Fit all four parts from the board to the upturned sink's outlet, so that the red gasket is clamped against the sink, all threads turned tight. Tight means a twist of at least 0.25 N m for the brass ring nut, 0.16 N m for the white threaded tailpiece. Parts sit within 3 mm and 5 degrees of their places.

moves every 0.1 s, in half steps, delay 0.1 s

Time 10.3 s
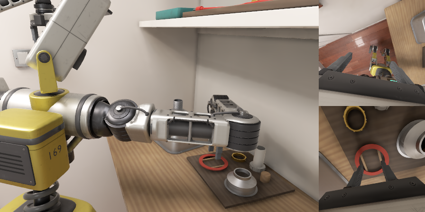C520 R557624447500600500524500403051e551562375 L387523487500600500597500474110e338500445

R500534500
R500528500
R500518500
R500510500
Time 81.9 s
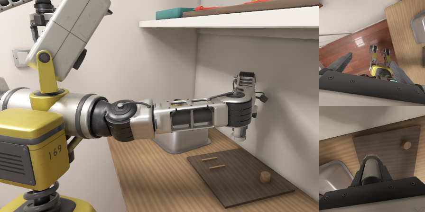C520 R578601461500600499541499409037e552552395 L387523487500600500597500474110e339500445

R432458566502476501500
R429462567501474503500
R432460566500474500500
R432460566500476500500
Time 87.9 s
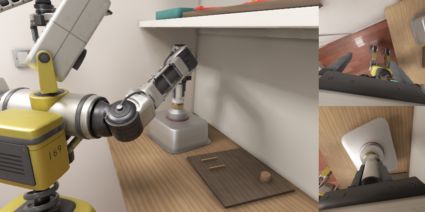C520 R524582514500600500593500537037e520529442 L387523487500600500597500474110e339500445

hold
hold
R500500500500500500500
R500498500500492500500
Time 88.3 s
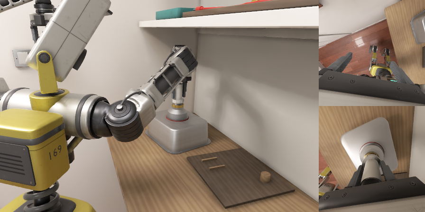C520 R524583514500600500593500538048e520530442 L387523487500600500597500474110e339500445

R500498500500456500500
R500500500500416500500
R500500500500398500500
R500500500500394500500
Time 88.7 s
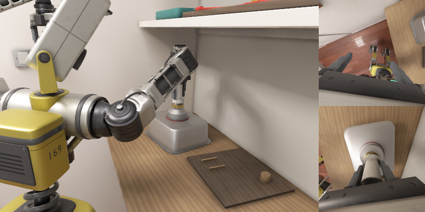C520 R524583514500600500575500566048e521531442 L387523487500600500597500474110e339500445

R500500500500394500500
R500500500500394500500
R500500500500396500500
R500500500500396500500
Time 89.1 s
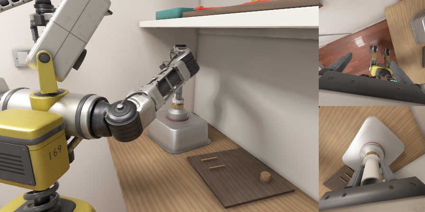C520 R524583514500600500494500600048e522533443 L387523487500600500597500474110e339500445

R500500500500394500500
R500500500500394500500
R500500500500394500500
R500500500502394501500
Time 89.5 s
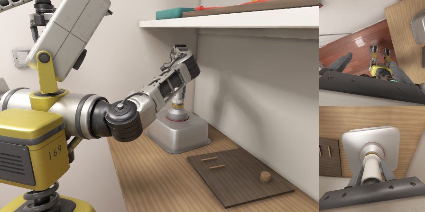C520 R524582514500600499430500572048e523535443 L387523487500600500597500474110e339500445

R500500500502396501500
R500500500500396500500e500500500
R500500500500394500500
R500500500500394500500
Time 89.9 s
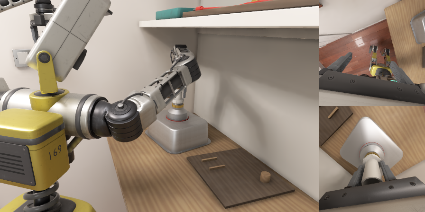C520 R524582514500600500401500489048e524536443 L388523487500600500597500474110e338500445

R500502500500396500500
R502500501500396500500
R500498500500394500500
R500500500500394500500
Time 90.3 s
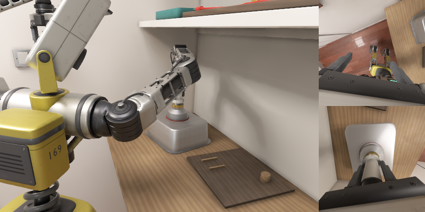C520 R524582514500600500439500421048e524538443 L387523487500600500597500474110e338500445

R500500500500394500500
R500500500502394501500
R500500500500396500500
R500500500500396500500e497498501
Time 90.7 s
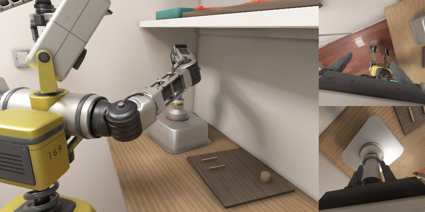C520 R524582514500600500515500401048e525539443 L387523487500600500597500474110e338500445

R497500501500394500500
R500498500500394500500
R500500500500394500500
R500500500500402500500
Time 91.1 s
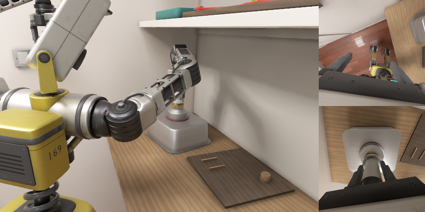C520 R524582514500600500582500443048e525540443 L387523487500600500597500474110e338500445

R500500500500440500500
R500500500500480500500
hold
R500500500500500500493
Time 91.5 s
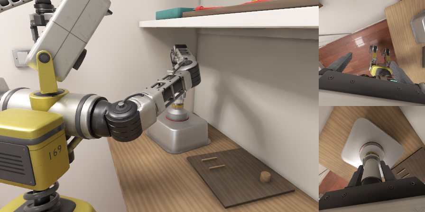C520 R524582514500600500597500477048e525540443 L387523487500600500597500474110e338500445

hold
R500500500500500500493
hold
R500500500500500500493
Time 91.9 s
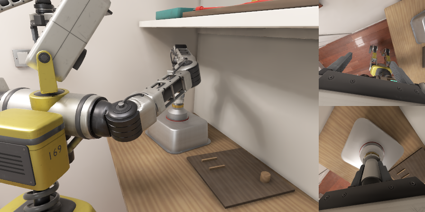C520 R524582514500600500597500477037e525540443 L387523487500600500597500474110e338500445

hold
R500500500500508500500
R500500500500546500504
R500500500500588500500
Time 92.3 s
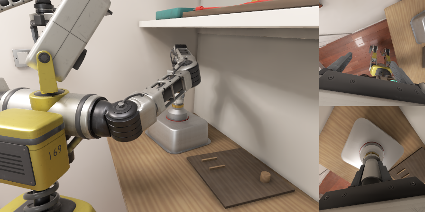C520 R524582514500600500595500470037e525540443 L387523487500600500597500474110e338500445

R500500500500604500500
R500500500500608500500e498490499
R500500500500608500500
R500500500500608500500
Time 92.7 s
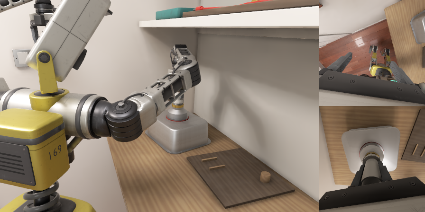C520 R524582514500600500545500411037e525539443 L387523487500600500597500474110e338499445

R500500500500608500500
R500500500500608500500
R500500500500608500500
R500500500500608500500
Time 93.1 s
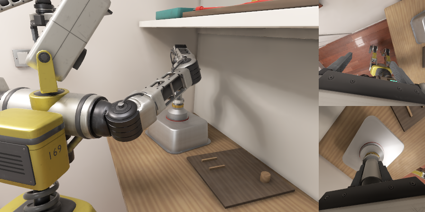C520 R524582514500600500465500406037e525538443 L387523487500600500597500474110e338500445

R500500500499608502500e496490500
R500500500499608502500
R500500500500608500500
R500500500500608500500
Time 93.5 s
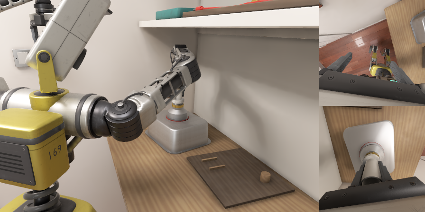C520 R524582514500600500407500462037e524536443 L387523487500600500597500474110e338499445

R500500500499608502500
R500500500499608502500
R500500500499608502500
R500500500499608502500
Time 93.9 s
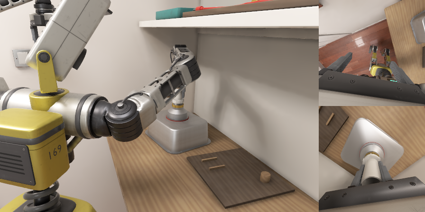C520 R524583514500600500406500533037e524536443 L387523487500600500597500474110e338500445

R500500500499608502500e493488501
R500500500499608502500
R500500500499608502500
R500500500499608502500
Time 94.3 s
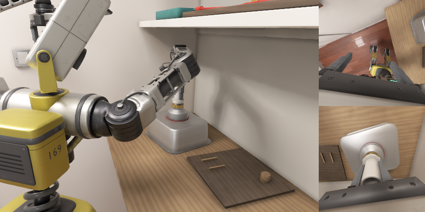C520 R524583514500600500470500595037e522533443 L387523487500600500597500474110e338500445

R500500500499608502500
R500500500500608500500
R500500500500608500500
R500500500500608500500
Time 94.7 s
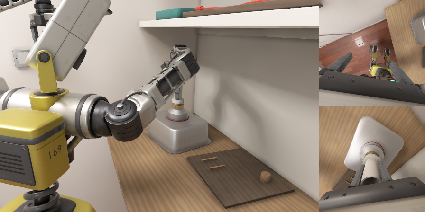C520 R524583514500600500550500587037e522532442 L387523487500600500597500474110e338499445

R500500500500608500500
R500500500500600500500e491488500
R500500500500562500500
R500500500500522500500
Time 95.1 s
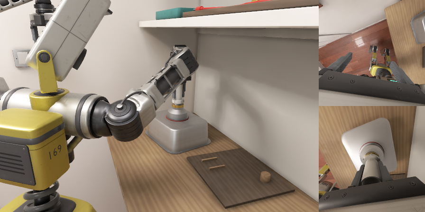C520 R524583514500600500596500529037e520530442 L387523487500600500597500474110e338500445

hold
hold
R500500500500500500511
hold
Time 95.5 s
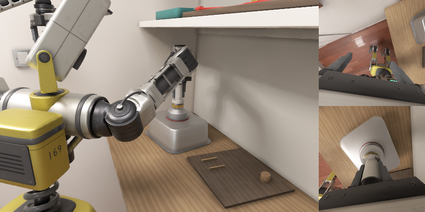C520 R524583514500600500597500525038e520530442 L387523487500600500597500474110e338500445

hold
hold
R500500500500492500500
R500500500500454500500
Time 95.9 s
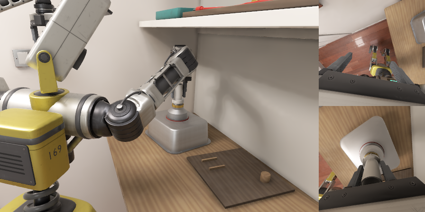C520 R524583514500600500596500527048e520530442 L387523487500600500597500474110e338500445

R500500500500414500500
R500502500500396500500
R500502500500392500500
R500500500500392500500
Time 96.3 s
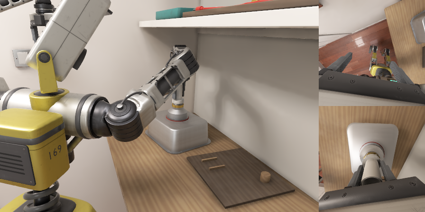C520 R524583514500600500553500585048e522532442 L387523487500600500597500474110e338500445

R500500500500392500500
R500500500500392500500
R500500500500392500500
R500500500500392500500
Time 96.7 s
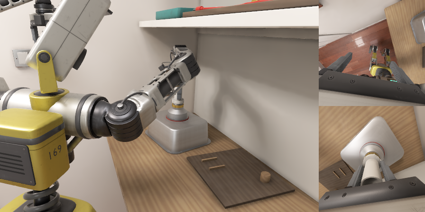C520 R524583514500600500474500596048e523534443 L387523487500600500597500474110e338500445

R500500500500392500500e500502500
R500500500500392500500
R499498502500392500500
R500500500500392500500
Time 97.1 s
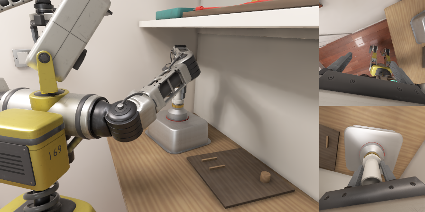C520 R524583514500600500416500555048e523535443 L387523487500600500597500474110e338500445

R500500500502392501500
R500500500500392500500
R500502500500392500500
R500502500500392500500
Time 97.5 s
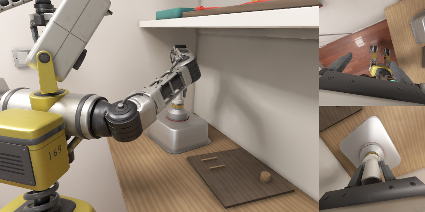C520 R524583514500600500403500475048e524537443 L387523487500600500597500474110e339500445

R500500500500392500500
R500498500500392500500e499500502
R500500500500394500500
R500500500500392500500
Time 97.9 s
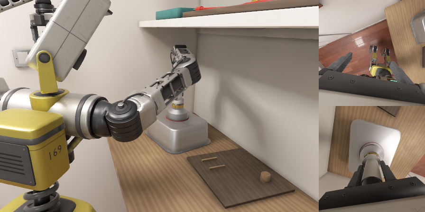C520 R524583514500600500453500412048e524538443 L387523487500600500597500474110e339500445

R500502500500392500500
R500500500500392500500
R500500500500392500500
R500500500500392500500
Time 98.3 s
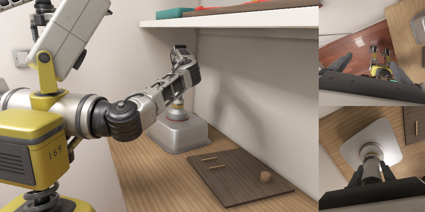C520 R524583514500600500542500409048e525540443 L387523487500600500597500474110e338500445

R500500500500392500500
R500500500500392500500e500498500
R500500500500400500500
R500498500500438500500
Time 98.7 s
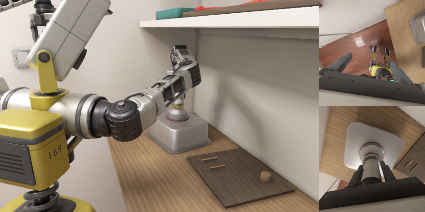C520 R524583514500600500595500468048e525540443 L387523487500600500597500474110e338499445

hold
R500500500
R500500500500500500493
hold
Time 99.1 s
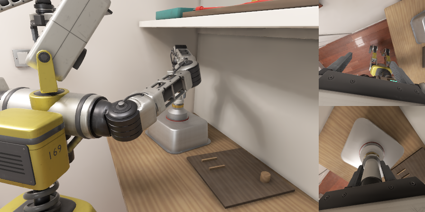C520 R524583514500600500597500477048e525540443 L387523487500600500597500474110e338499445

R500500500500500500493
hold
R500500500500500500493
hold
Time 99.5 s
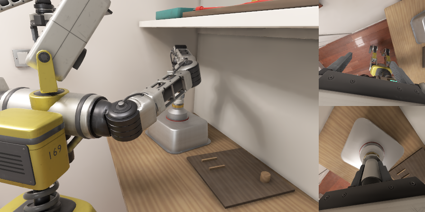C520 R524583514500600500597500477037e525540443 L387523487500600500597500474110e338499445

R500500500500508500500
R500500500500546500504
R500500500500588500500
R500500500500604500500
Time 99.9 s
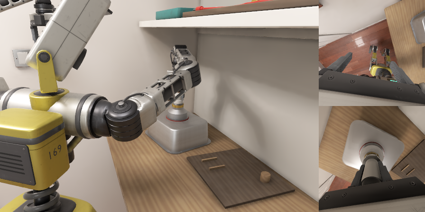C520 R524583514500600500583500445037e525540443 L387523487500600500597500474110e338499445

R500500500500606500500
R500500500500608500500
R500500500500608500500e496490500
R500500500500608500500
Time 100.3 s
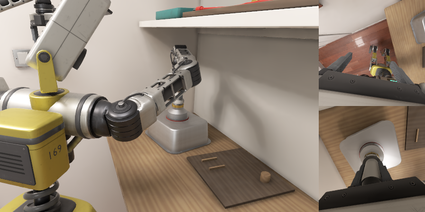C520 R524583514500600500517500401037e525539443 L387523487500600500597500474110e338500445

R500500500500608500500
R500500500500608500500
R500500500500608500500
R500500500499608502500
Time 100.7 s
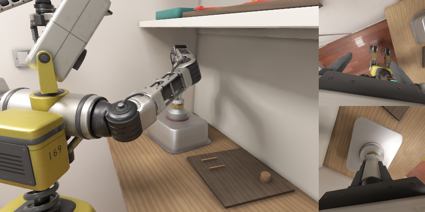C520 R524583514500600500439500421037e525538443 L387523487500600500597500474110e339500445

R500500500499608502500
R500500500500608500500
R500500500500608500500e496488500
R500500500499608502500
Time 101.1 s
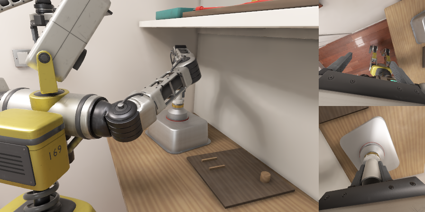C520 R524583514500600500400500492037e524536443 L388523487500600500597500474110e339500445

R500500500499608502500
R500500500500608500500
R500500500500608500500
R500500500499608502500
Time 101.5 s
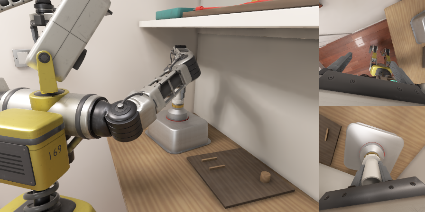C520 R524583514500600500420500560037e524535443 L387523487500600500597500474110e338500445

R500500500499608502500
R500500500500608500500
R500500500500608500500e494488499
R500500500499608502500
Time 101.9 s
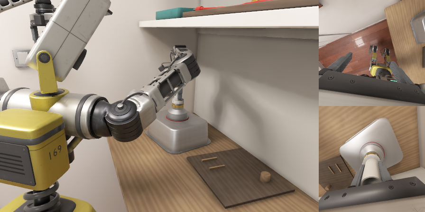C520 R524583514500600500500500600037e522533442 L387523487500600500597500474110e338500445

R500500500500608500500
R500500500500608500500
R500500500500608500500
R500500500500608500500
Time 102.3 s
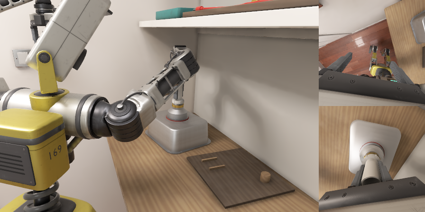C520 R524583514500600500574500568037e522532442 L387523487500600500597500474110e338500445

R500500500500602500500
R500500500500562500500
R500500500500520500500
hold
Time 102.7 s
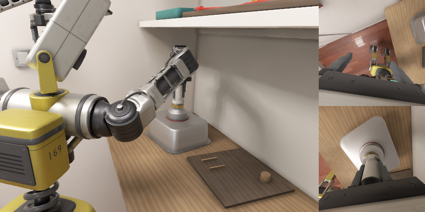C520 R524583514500600500597500525037e521531442 L387523487500600500597500474110e338500445

hold
R500500500500500500511
hold
hold
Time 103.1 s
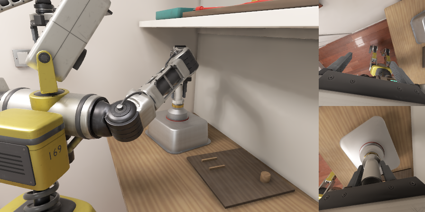C520 R524583514500600500597500525048e521531442 L387523487500600500597500474110e338500445

hold
R500500500500478500500e497496501
R500500500500440500500
R500500500500412500500
R500502500500404500500
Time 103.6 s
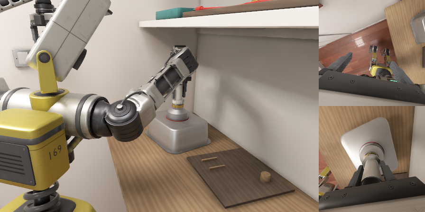C520 R524583514500600500585500553048e521531442 L387523487500600500597500474110e338500445

R500500500500404500500
R500500500500404500500
R500500500500404500500
R500500500500404500500
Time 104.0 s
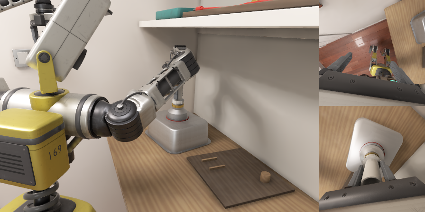C520 R524583514500600500535500594048e522533443 L387523487500600500597500474110e338500445

R500500500500404500500
R500500500500404500500
R500500500500404500500
R500500500500402500500e500500500
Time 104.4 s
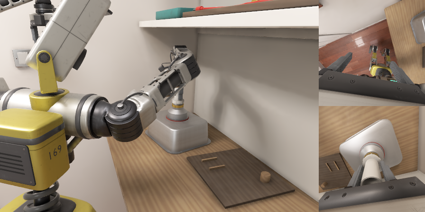C520 R524583514500600500455500589048e523535443 L387523487500600500597500474110e338500445

R500500500500402500500
R500498500502404501500
R500500500500426500500
R500500500500466500500
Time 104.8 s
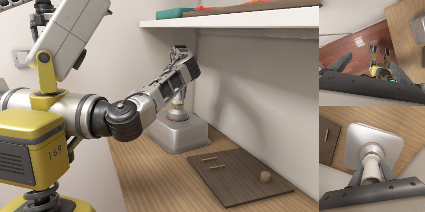C520 R524583514500600500407500537048e524536443 L387523487500600500597500474110e338500445

R500500500500492500500
hold
R502500501500500500493
hold
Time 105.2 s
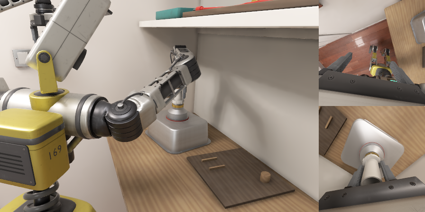C520 R524583514500600500404500529047e524536443 L387523487500600500597500474110e338500445

R500502500500500500493
hold
R500502500500502500493
hold
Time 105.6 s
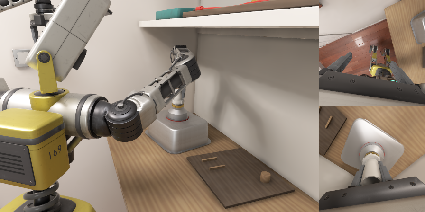C520 R524583514500600500404500529037e524536443 L387523487500600500597500474110e338500445

R500502500500524500500
R500502500500568500504
R500502500500598500500
R498502499500608500500
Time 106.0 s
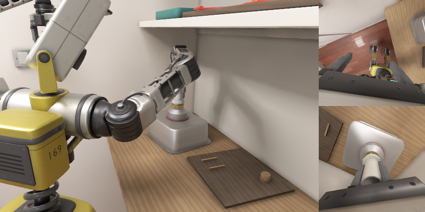C520 R524583514500600500419500559037e523535443 L387523487500600500597500474110e338500445

R498502499500608500500
R498502499500608500500e495488502
R498502499500608500500
R498502499500608500500
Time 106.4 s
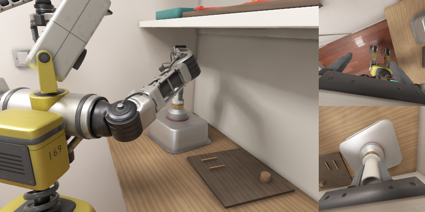C520 R524583514500600500489500599037e523533442 L387523487500600500597500474110e338500445

R498502499500608500500
R499502502499608502500
R499502502499584502500
R499502502500540500500
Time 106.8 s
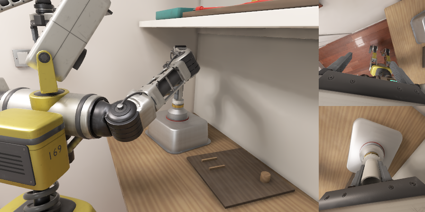C520 R524583514500600500563500578037e522532442 L387523487500600500597500474110e338500445

R500500500
R500500500500504500500
hold
hold
R500500500500502500533
